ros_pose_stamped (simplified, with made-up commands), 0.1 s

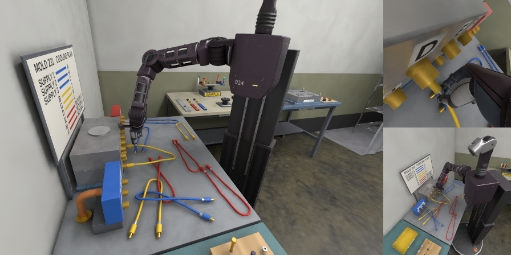R 300 -471 53, 8 19 -98, -46 -86 -21, 5, tips 14 26 105, 19 46 106, 7 43 106, -9 36 47, -18 35 43. Base. Camera 818 218 572, -75 -49 -44, -57 82 7
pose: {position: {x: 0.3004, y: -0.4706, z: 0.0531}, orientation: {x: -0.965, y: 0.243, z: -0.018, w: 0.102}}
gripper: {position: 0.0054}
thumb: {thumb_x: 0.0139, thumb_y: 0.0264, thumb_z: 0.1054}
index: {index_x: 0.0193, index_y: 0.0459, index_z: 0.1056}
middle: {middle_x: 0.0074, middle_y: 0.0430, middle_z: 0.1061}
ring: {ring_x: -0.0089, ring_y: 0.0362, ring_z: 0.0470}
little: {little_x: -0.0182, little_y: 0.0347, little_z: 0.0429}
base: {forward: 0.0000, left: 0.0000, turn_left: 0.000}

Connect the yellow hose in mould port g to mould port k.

pose: {position: {x: 0.3113, y: -0.4780, z: 0.0531}, orientation: {x: -0.964, y: 0.246, z: -0.025, w: 0.101}}
gripper: {position: 0.0000}
thumb: {thumb_x: 0.0160, thumb_y: 0.0556, thumb_z: 0.0933}
index: {index_x: 0.0169, index_y: 0.0335, index_z: 0.1007}
middle: {middle_x: 0.0036, middle_y: 0.0304, middle_z: 0.0990}
ring: {ring_x: -0.0091, ring_y: 0.0364, ring_z: 0.0468}
little: {little_x: -0.0179, little_y: 0.0347, little_z: 0.0428}
base: {forward: -0.0001, left: 0.0001, turn_left: -0.001}
